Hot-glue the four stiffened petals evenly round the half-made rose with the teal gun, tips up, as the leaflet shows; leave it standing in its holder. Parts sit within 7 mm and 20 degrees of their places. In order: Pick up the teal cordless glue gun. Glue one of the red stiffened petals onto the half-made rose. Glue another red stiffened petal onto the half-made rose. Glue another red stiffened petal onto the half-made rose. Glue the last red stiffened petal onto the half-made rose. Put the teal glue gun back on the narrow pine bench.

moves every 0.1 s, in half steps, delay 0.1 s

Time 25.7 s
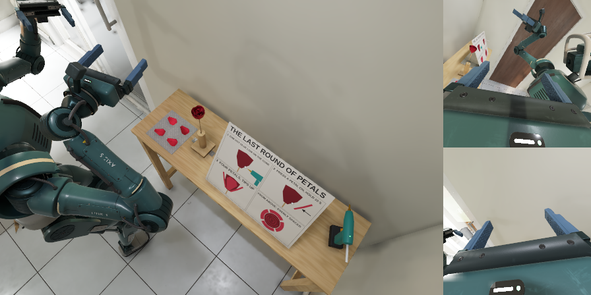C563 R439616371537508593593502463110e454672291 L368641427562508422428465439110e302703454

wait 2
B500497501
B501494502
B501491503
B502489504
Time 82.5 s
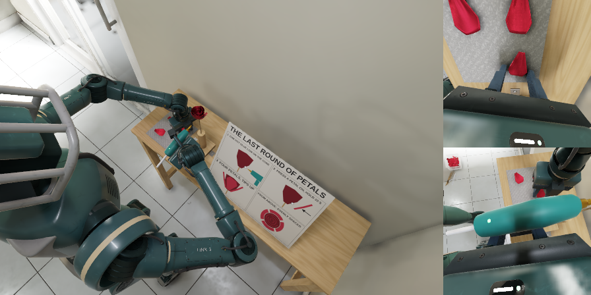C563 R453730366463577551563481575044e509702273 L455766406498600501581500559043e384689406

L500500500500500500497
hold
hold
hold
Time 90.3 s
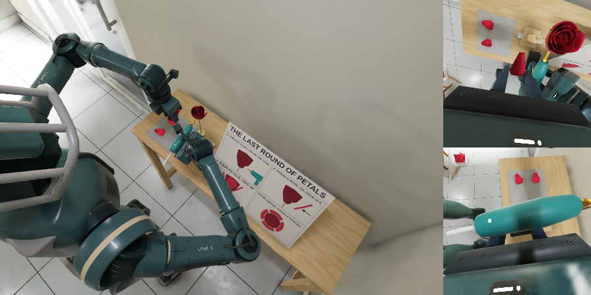C563 R457726368459578548557481580043e511699274 L453701382506600506576499435033e382650412

R501496498502500501509
hold
R499496498500500500509
R499496498
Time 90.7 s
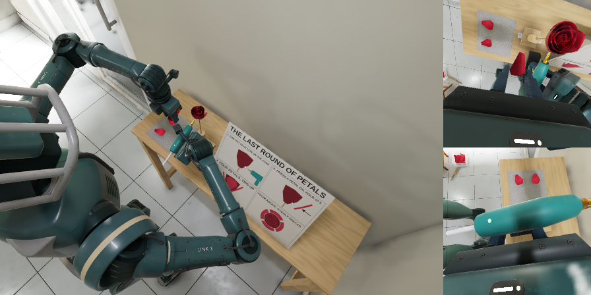C563 R457726368458577548557481580044e511699273 L453701382506600506576499435033e382650412

R498494499500500500509
hold
R501496498500500500509
R499496498
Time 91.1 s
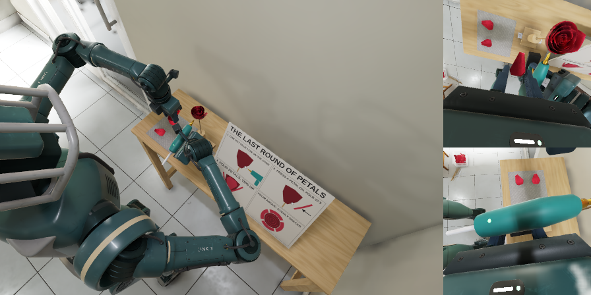C563 R457725368458577548557481580044e511698274 L453701382506600506576499435033e382650412

R499496498500500500509
R500496500
R500498500500500500509
R500498500
R501498498500500500509
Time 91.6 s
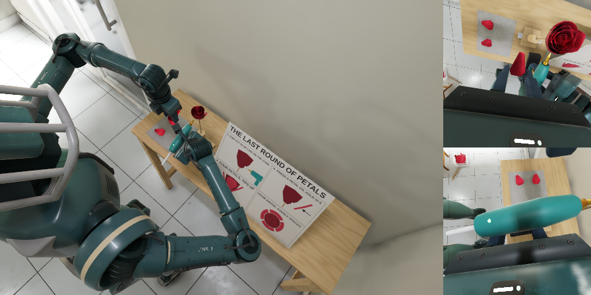C563 R457725367458577548557481580044e511698274 L453701382506600506576499435033e382650412

hold
R500502500
R497518497
R494536492
R494542490
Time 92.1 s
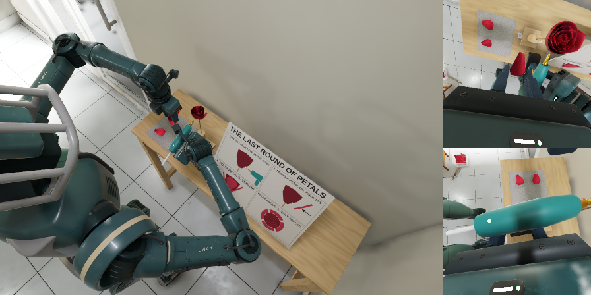C563 R457726367458577548557481580044e511699273 L453701382506600506576499435033e382650412

R496536491
R497522495
R499508498
hold
